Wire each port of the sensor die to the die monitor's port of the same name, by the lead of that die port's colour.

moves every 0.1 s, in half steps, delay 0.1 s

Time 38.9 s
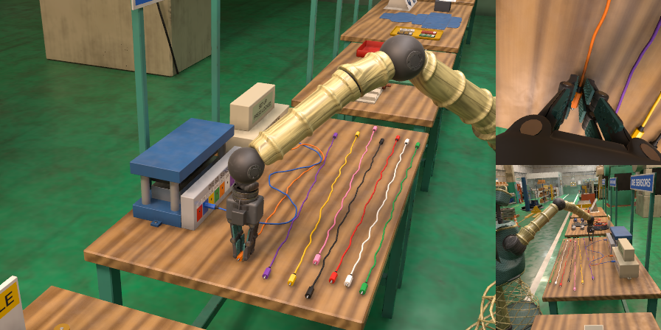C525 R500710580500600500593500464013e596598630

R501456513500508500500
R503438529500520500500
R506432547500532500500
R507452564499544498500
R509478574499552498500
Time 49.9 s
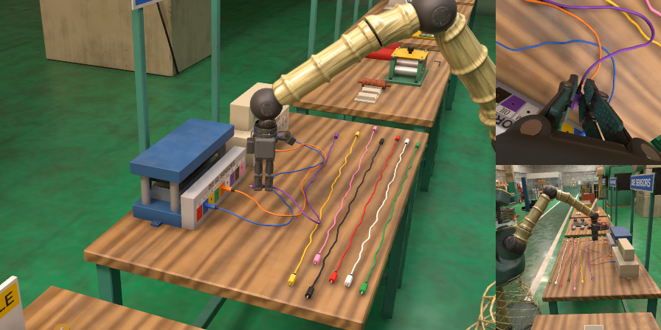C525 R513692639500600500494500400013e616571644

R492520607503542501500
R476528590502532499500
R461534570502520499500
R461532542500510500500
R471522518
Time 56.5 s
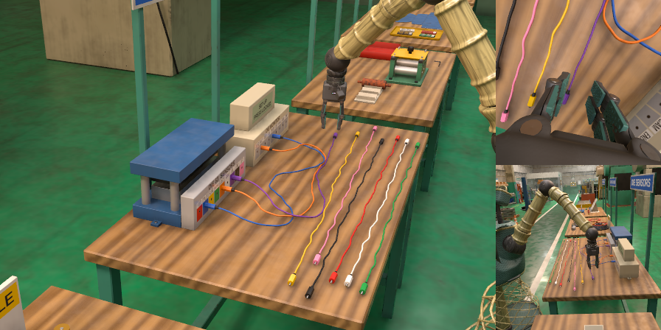C525 R578695769500600499402500518040e630561689

R521500535502512499500
R511500515502506499500
hold
hold
hold
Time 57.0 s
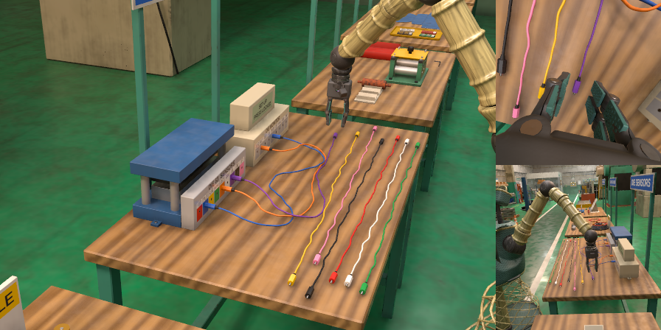C525 R583695776500600500403500526040e629562694

R500516500500500500488
R500534500
R500550500
R501556497
R501546497
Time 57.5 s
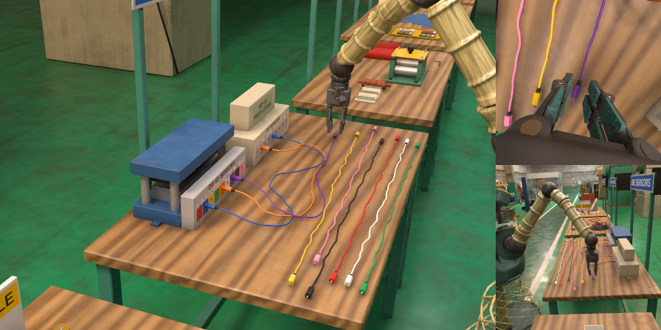C525 R583704776500600500403500526028e627565697

R500528500
R501512497
R501502497
hold
hold
R500500500502500499472
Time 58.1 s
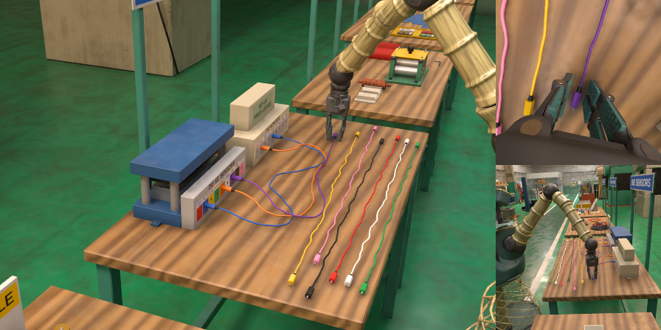C525 R583710776500600500403500526028e624567700

hold
hold
R502498499
R501494497500498500500
R496474495500496500500
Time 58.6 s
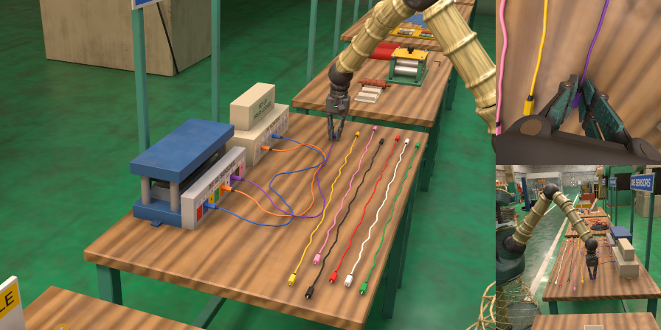C525 R583710776500600500403500526013e624568700

R491452489500492500500
R479436476500478500500
R463432463500464500500
R453454452500452500500
R447482448500444500500
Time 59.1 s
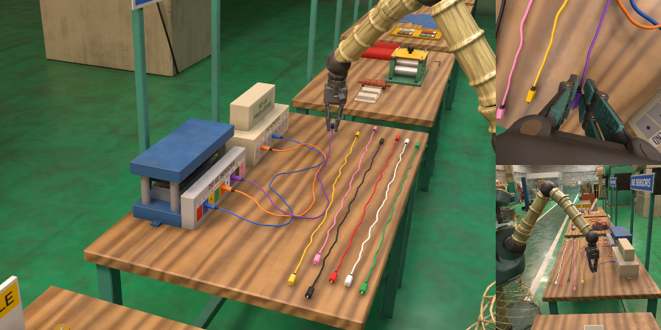C525 R578697771500600500400500509013e629562693

R444496447498440501500
R444498447498440501500
R444498447500442500500
R443498445500442500500
R443498445500440500500
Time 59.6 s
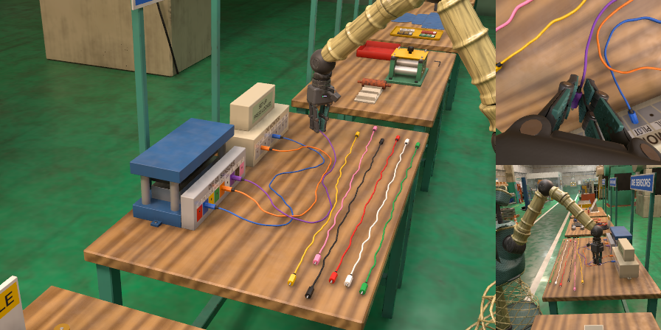C525 R562695756500600500411501455013e632561694

R444496447499442503500
R443496445499442503500
R441500451501444502500
R435514468500454500500
R431528485500466500500
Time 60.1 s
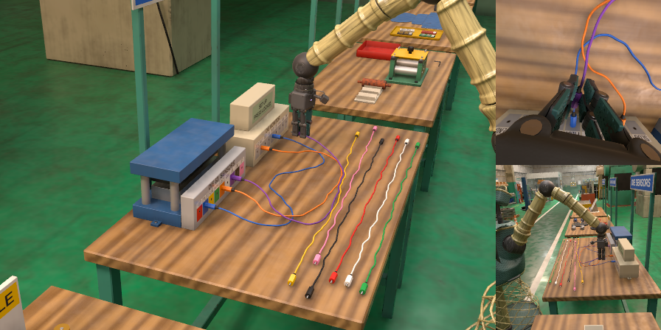C525 R546694741500600501449500414013e630562697

R446530500498482501500
R464522506499494503500
R485508506
R498500501
hold
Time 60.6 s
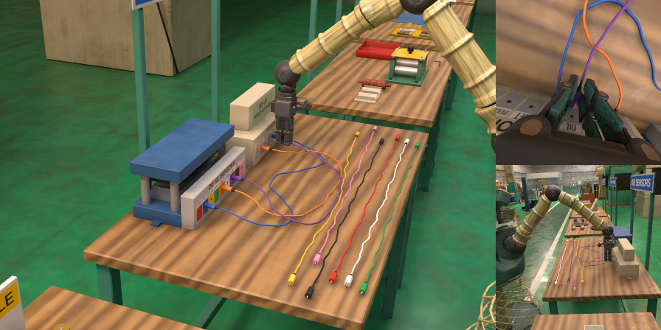C525 R533701741500600500464500407013e622570702

hold
hold
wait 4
R493498499
R484498498
R481498501
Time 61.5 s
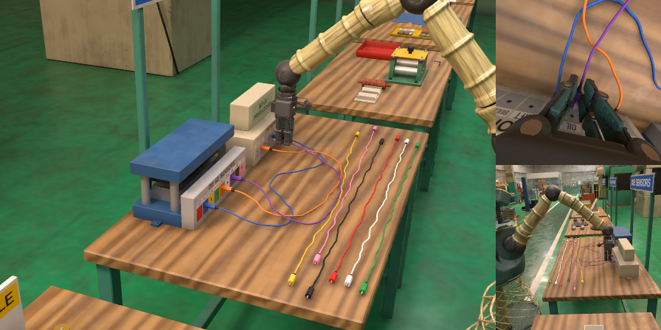C525 R533701740500600500464500407013e622570702

R483498505500498500500
R483498507
R483498507
R483498505
R481498506
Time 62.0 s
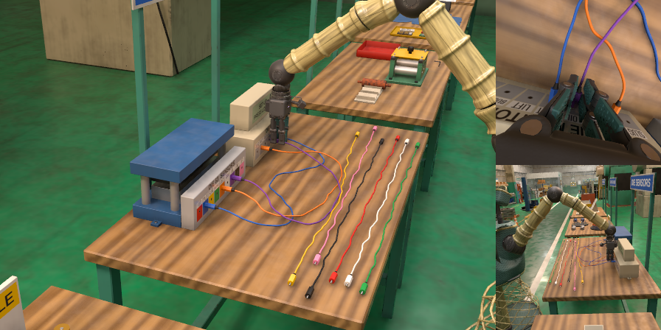C525 R529701742501600499465500406013e619573703

hold
hold
R496498502
R502498499
R504498498
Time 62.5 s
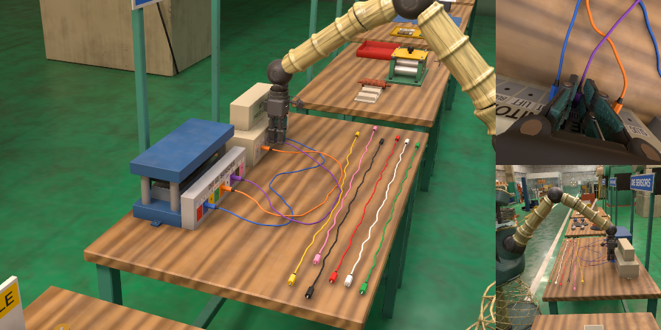C525 R528701742501600499465500406013e618574703

R505498496
hold
hold
R502498499500500500500
hold
hold
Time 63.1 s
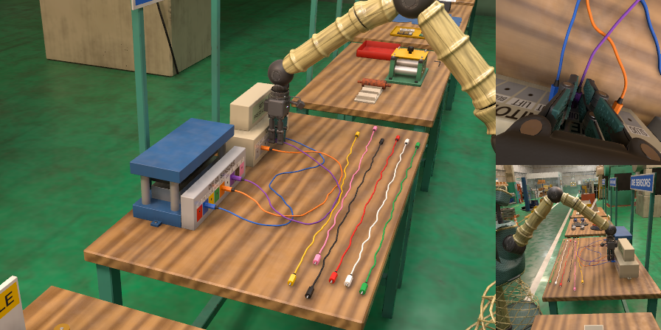C525 R528701742500600500464500407013e619573702

hold
R501498497500500500512
hold
hold
R502498499
R506490500
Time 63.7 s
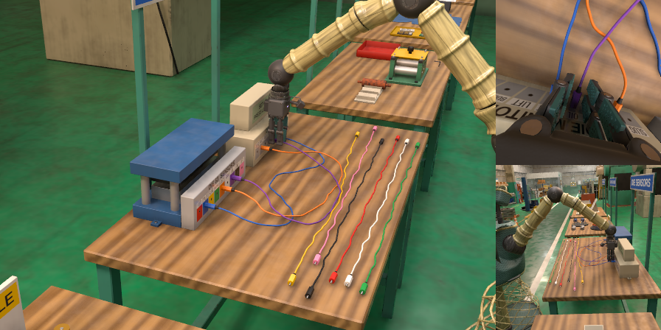C525 R528701742500600500464500407026e619573702

R518470497500502500500
R539454501500508500500
R571452516500522500500
R595464532500534500500
R602482545500544500500
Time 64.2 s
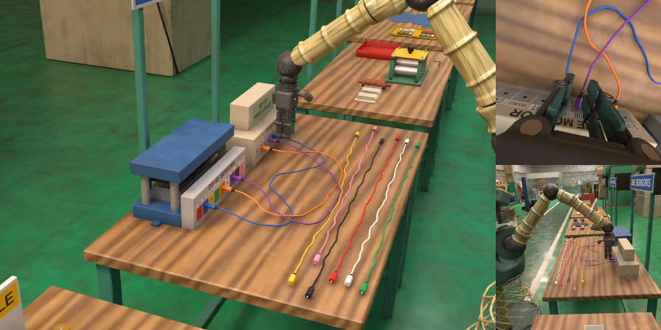C525 R537693744500600500457500410026e627566700

R600496550499552498514
R596504549499556498500
R591506547499556498500
R588508546501558497500
R586508547501558497500
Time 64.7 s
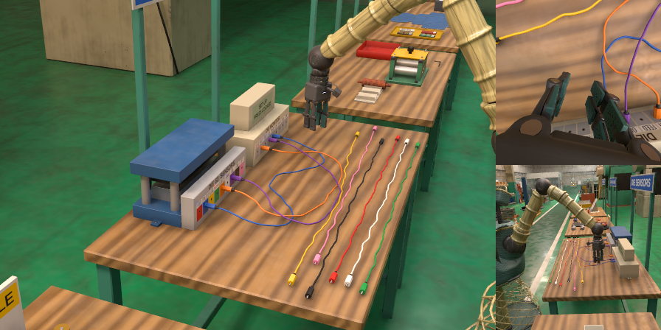C525 R563691757499600499420499440040e637558698

R584508548499558498500
R587508549499558498500e494500485
R589508548502558499500e475506471
R584506546502556499500e476508478
R578506542501554497500e485506495
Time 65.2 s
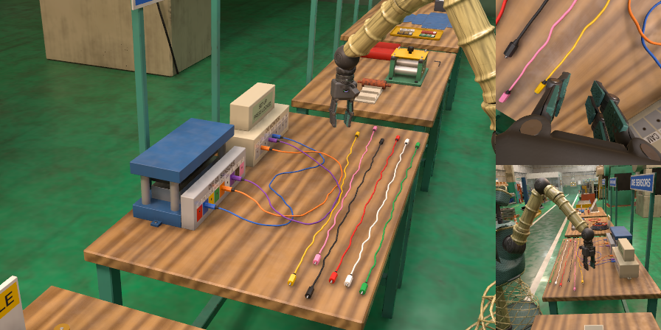C525 R588694771499600500400499493040e637557693

R569506537499546498500e491506504
R550504527500532500500
R530502516502520499500
R513500505
hold
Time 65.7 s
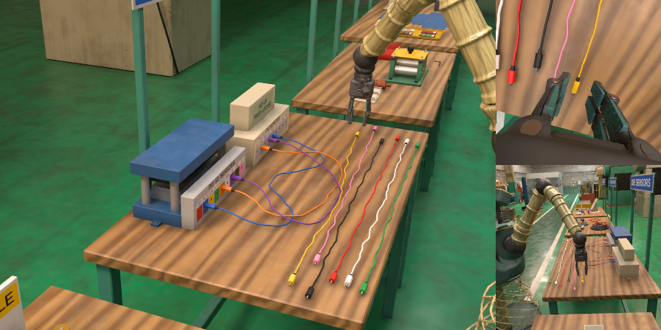C525 R603695780499600500405499530040e635558694

hold
hold
R502516499500500500488
R500536500
R500552500
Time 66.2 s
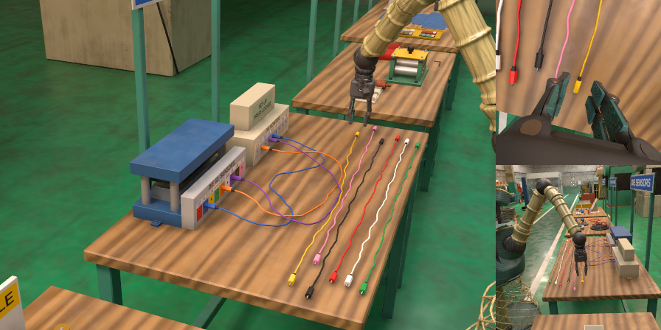C525 R604696780500600501405500531038e635559695

R500556500
R499544498
R499530498
R501514497
hold
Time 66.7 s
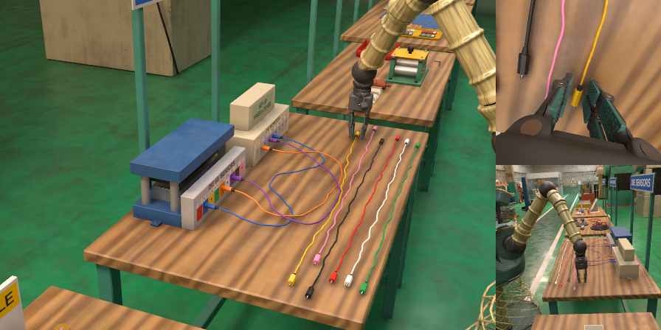C525 R604709780500600500405500531028e631563702

R502498499
R500498500
hold
hold
hold
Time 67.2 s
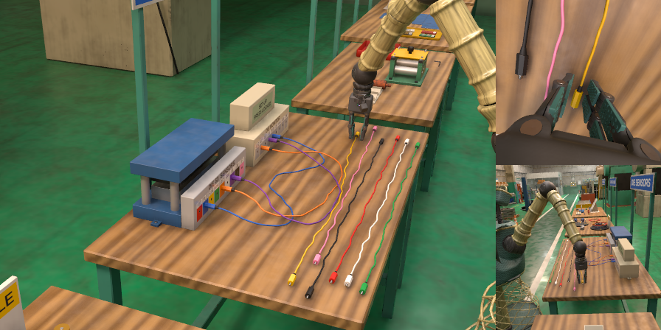C525 R604710780500600500405500531028e631564702

R499498498
hold
hold
hold
R500500500500500500472
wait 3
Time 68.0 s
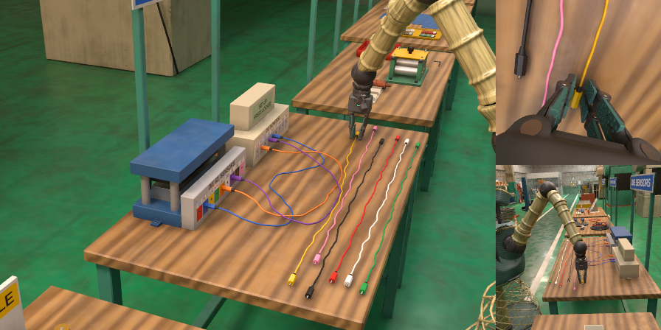C525 R603710780500600500405500531014e631564702

hold
hold
R501486497500496500500
R498466496500490500500
R497438493500480500500
R494410491500472500500
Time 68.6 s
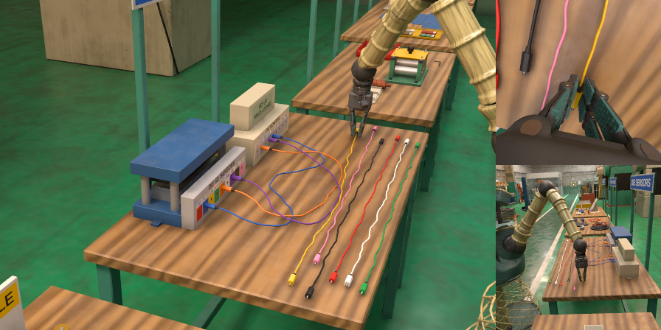C525 R603705779500600500403500525013e632562701

R485400485500466500500e519472436
R474410474500462500500e505480429
R453440454499460498500e488492429
R436474440499458498500e483500442
R424500430500458500500e488502460
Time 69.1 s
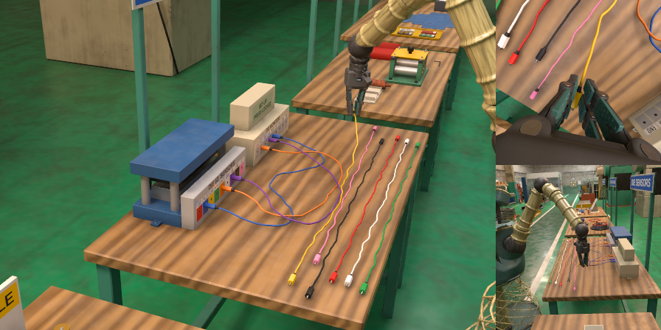C525 R595684771500600500400500491013e637555684

R419510423501460502500e493500473
R418514421501460502500e494500479
R420514420498460501500e491504484
R419514423498460501500e488506486
R417512424499460503500e486508486
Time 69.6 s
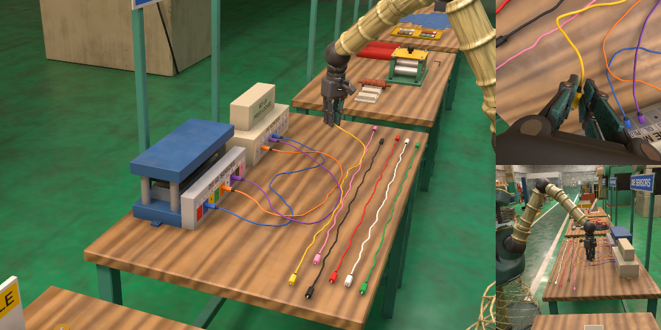C525 R573687750501600500412501453013e633556675

R418514421499460503500
R418514421500460500500
R418514421500458500500
R416514422499458503500
R417514424499460503500
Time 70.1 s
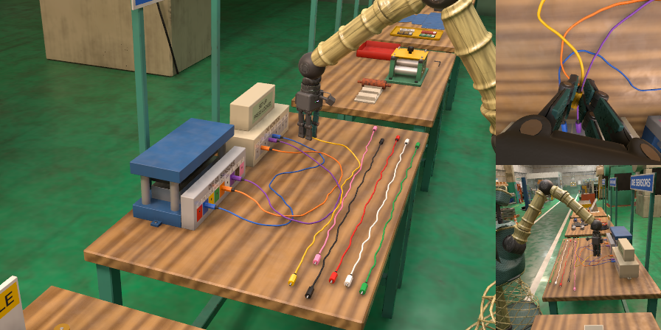C525 R550691728501600501437501422013e627560670

R416516426498462501500
R416524442498468501500
R417532467499476503500
R433534490499486503500
R457526505
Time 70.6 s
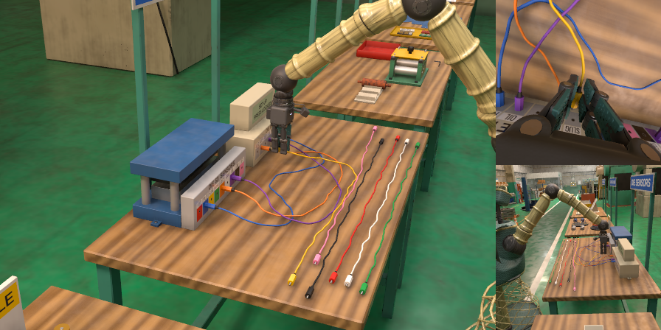C525 R527698713501600500463500407013e616568670

R477514507501498502500
hold
hold
hold
hold
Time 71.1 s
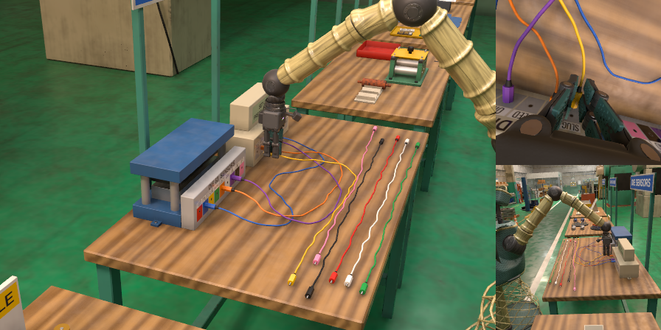C525 R523701714500600500464500407013e612573672

hold
R491498499
R483498500
R482500503
R485500506
R485498506
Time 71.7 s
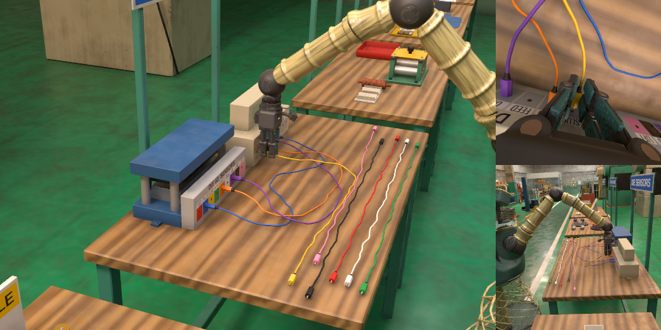C525 R519701715500600500464500407013e610574672

R483498505e488512498
R481498506e488510498
R480498508e492508501
R483498507
R489498505
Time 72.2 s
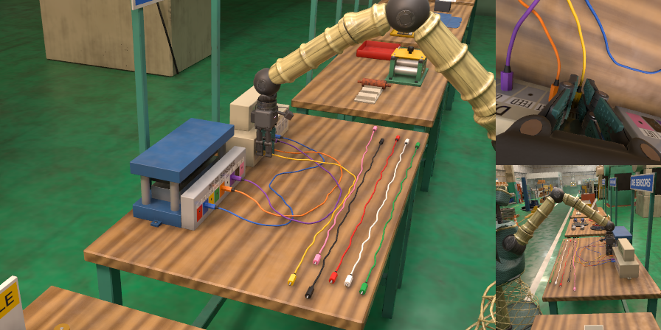C525 R517701716502600500464500407013e607577673

R494498502
R500498500
R502498499
R504498498
hold
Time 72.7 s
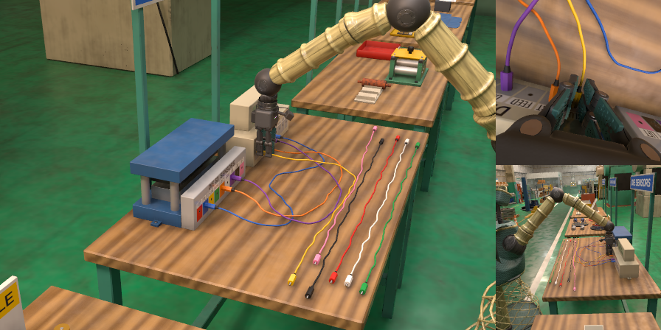C525 R517701716500600500464500407013e608576672

hold
R502498499
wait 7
R502498499500500500513
hold
hold
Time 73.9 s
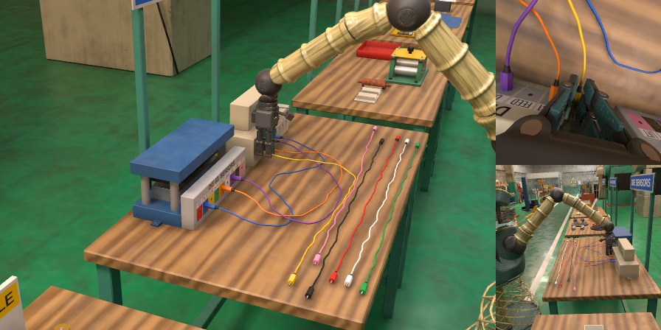C525 R517701716500600500464500407018e608576672

hold
R501494497
R510476492
R520458479500496500500
R533452450500484500500
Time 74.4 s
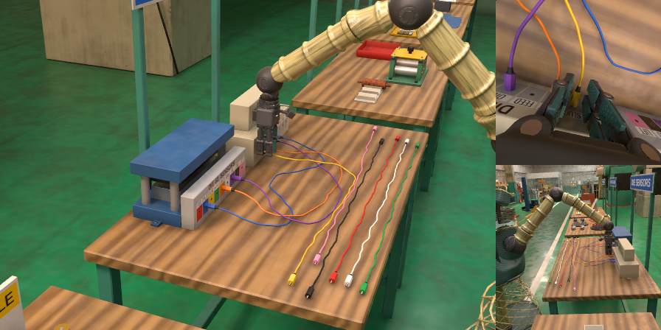C525 R519698715500600500465500406027e609575672

R542462422500472500500
R537474401500464500500
R528488389500462500514
R517498383500464500500
R507504380499464498500
